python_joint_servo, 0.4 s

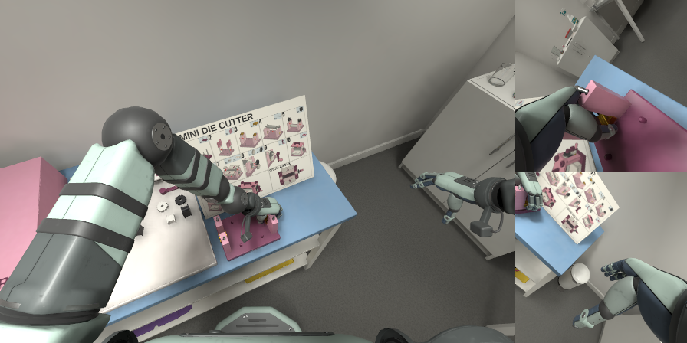R joints 139 105 58 119 72 1 -93, 389 -412 240, 2 -1 -100, 94 34 1, 81, tips 13 -10 103, 18 89 104, 4 90 105, -10 90 102. L joints 103 -7 20 96 -14 13 -63, 436 -37 43, 3 2 -100, -35 94 1, 30, tips 13 -19 105, 18 -62 105, 4 -62 105, -11 -58 102. Torso joints 839. Base. Head 0 55. Camera 126 -3 742, 58 0 -82, -1 -100 0
right.servo_j([2.426, 1.837, 1.014, 2.086, 1.250, 0.025, -1.630])
right.gripper.move(0.081)
right.move_thumb(0.013, -0.010, 0.103)
right.move_index(0.018, 0.089, 0.104)
right.move_middle(0.004, 0.090, 0.105)
right.move_ring(-0.010, 0.090, 0.102)
left.servo_j([1.792, -0.115, 0.341, 1.677, -0.236, 0.223, -1.100])
left.gripper.move(0.030)
left.move_thumb(0.013, -0.019, 0.105)
left.move_index(0.018, -0.062, 0.105)
left.move_middle(0.004, -0.062, 0.105)
left.move_ring(-0.011, -0.058, 0.102)
torso.move(0.839)
base.move(0.000, 0.000, 0.000)
head.move(-0.006, 0.954)

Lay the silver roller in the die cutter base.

right.servo_j([2.426, 1.839, 1.014, 2.086, 1.251, 0.025, -1.631])
left.servo_j([1.846, -0.111, 0.354, 1.719, -0.228, 0.218, -1.083])
left.gripper.move(0.031)
left.move_thumb(0.013, -0.017, 0.105)
left.move_middle(0.004, -0.061, 0.105)
left.move_ring(-0.011, -0.061, 0.102)
